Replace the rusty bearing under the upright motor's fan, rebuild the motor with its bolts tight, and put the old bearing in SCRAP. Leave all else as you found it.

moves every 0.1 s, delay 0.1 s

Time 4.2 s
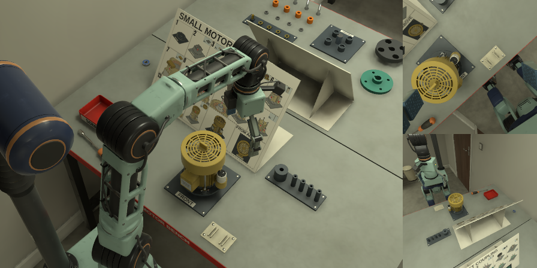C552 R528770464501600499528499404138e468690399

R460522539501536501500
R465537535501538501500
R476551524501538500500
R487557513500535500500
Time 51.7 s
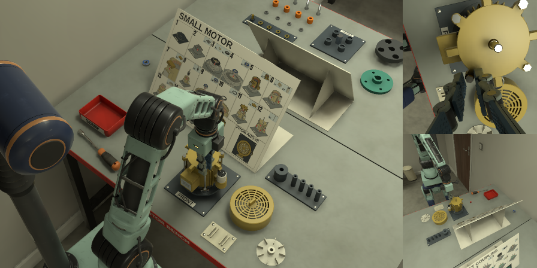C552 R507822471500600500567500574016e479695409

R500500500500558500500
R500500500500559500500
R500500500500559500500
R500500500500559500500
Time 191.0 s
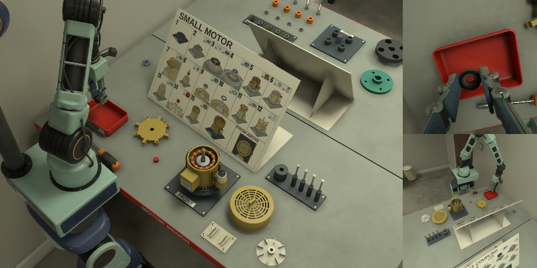C552 R413842558500600500577500436030e431702506

R500506500
hold
hold
hold
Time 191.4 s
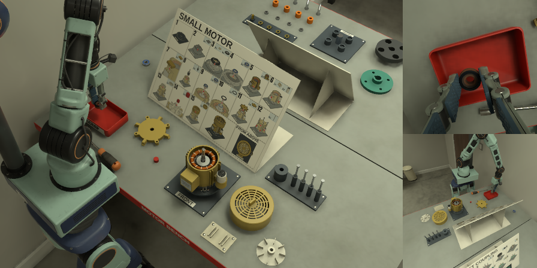C552 R413847558500600500576500435030e430704510

hold
R501500500
R501500501
hold
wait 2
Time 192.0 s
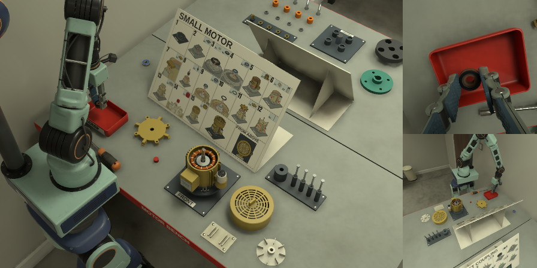C552 R413847558500600500576500435030e430705510

R503510498
R505521496
R504526497
R501524499
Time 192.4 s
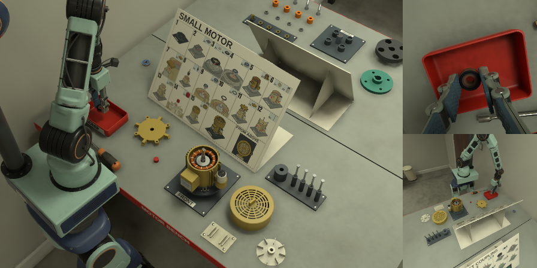C552 R415853557500600499576499435030e431707513

R500517500
R500511500
R500508500e502505505
R500506500
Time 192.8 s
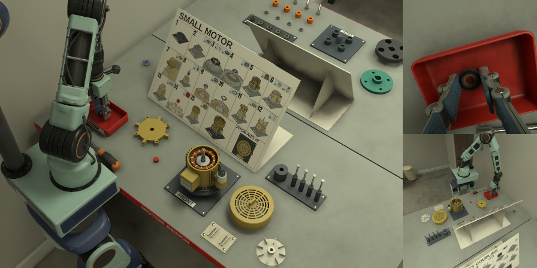C552 R415860557500600500576499436030e430711519

R500504500
hold
hold
R500502500500500500510
R500502500500500500508
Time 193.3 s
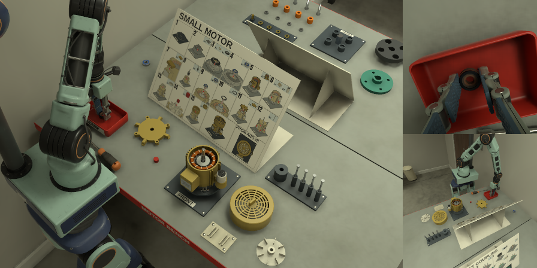C552 R415861557500600500576500436030e431712519

hold
hold
hold
R500502500
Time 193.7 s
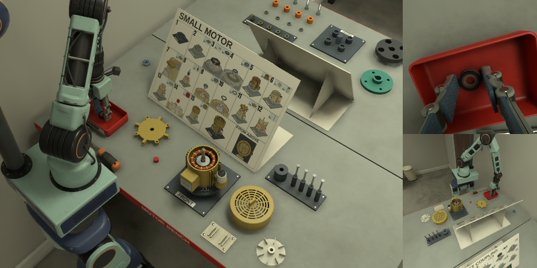C552 R415861557500600500576500436038e431712520

R499503500
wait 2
R500497500
R500493500
R500493499
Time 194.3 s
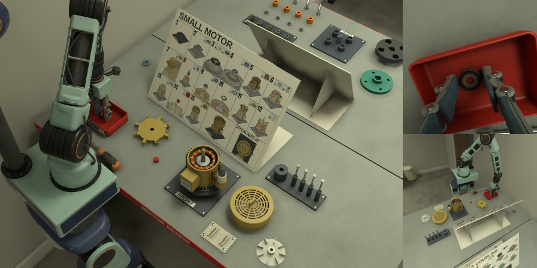C552 R415861557500600500576500436038e431712519

R500497499
hold
hold
R500500500500500500491
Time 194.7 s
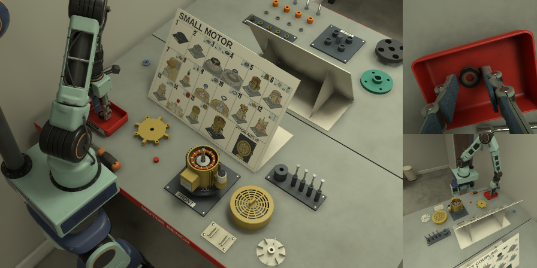C552 R415859557500600500576500436038e431711518

hold
hold
hold
R500496500
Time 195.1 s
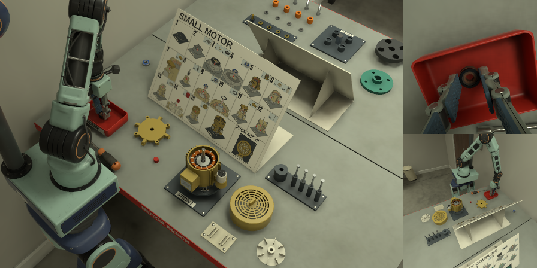C552 R415859557500600500576500436030e431711518

R500490500
R500489500
R500494500
hold
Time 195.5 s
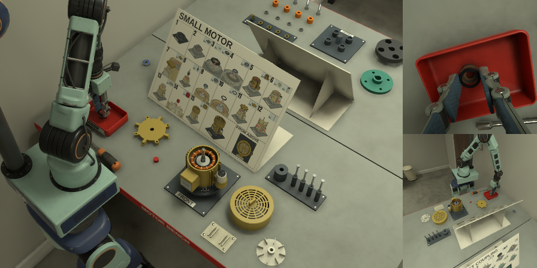C552 R414856557500600500576500436030e431709516

R500500501
hold
R501492501
R502479504500501500500
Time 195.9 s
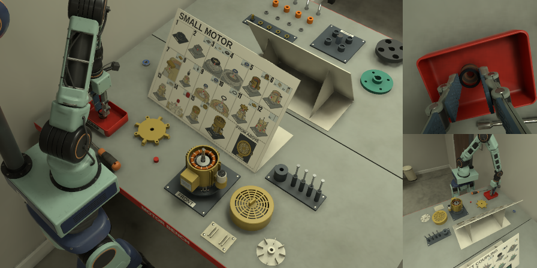C552 R414855557500600500576500436030e431709515

R507468513500502500500
R514465527500504500500
R521470542500506500500
R525482550499507500500
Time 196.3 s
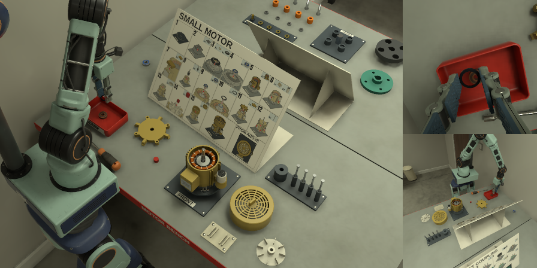C552 R419841566500600500573500432030e433705509

R527492554499508500500e517521523
R528498554500508500500
R529500555501508500500
R528501555501508500500
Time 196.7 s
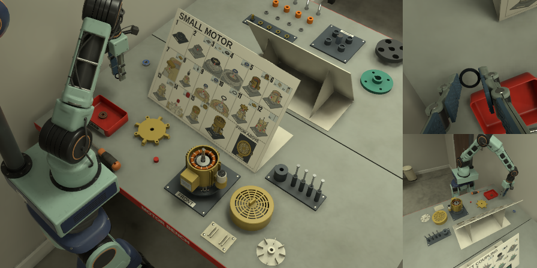C552 R431838588500600499565499424030e440713517

R527502555501508499500
R528503555501509499500
R527510553501508499500
R526520551502507499500
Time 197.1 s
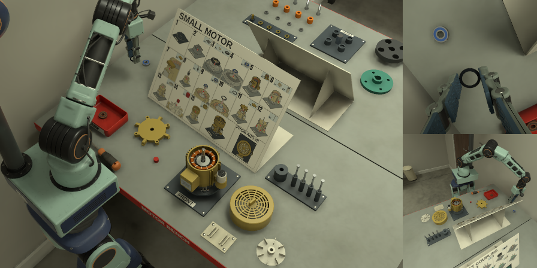C552 R443839612500600498555499416030e442729530

R519528540502506500500
R512531524
R505524511501501499500
R501512504
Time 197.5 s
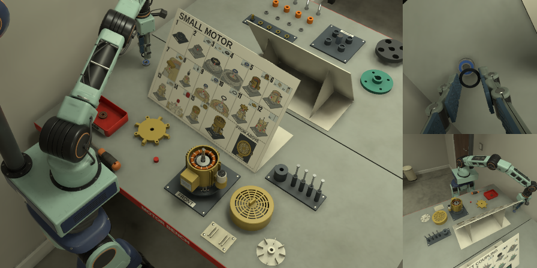C552 R450852626499600498549499413030e442753543

hold
R500500500
hold
R500503500501500500500
